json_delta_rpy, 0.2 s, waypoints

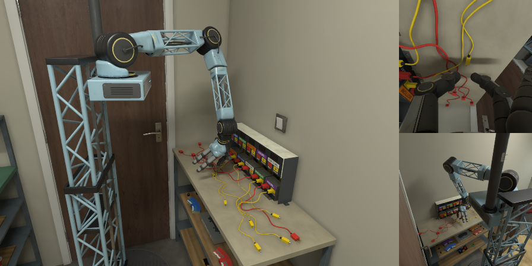R 526 192 85, -12 35 -93, -94 -33 -1, 22, tips 0 -23 176, 30 125 157, 0 22 178, -30 125 157. Base. Camera 285 -1076 737, 11 94 -34, 99 -11 2

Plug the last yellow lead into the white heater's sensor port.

{"arm": {"position": {"x": -2.7, "y": -4.2, "z": -13.2}, "rotation": {"roll": -0.2, "pitch": 0.5, "yaw": 2.5}, "thumb": {"thumb_x": 0.0, "thumb_y": 0.1, "thumb_z": 0.1}, "index": {"index_x": 0.0, "index_y": 0.3, "index_z": -0.3}, "middle": {"middle_x": 0.0, "middle_y": -0.3, "middle_z": 0.0}, "ring": {"ring_x": 0.0, "ring_y": -0.1, "ring_z": 0.1}}}
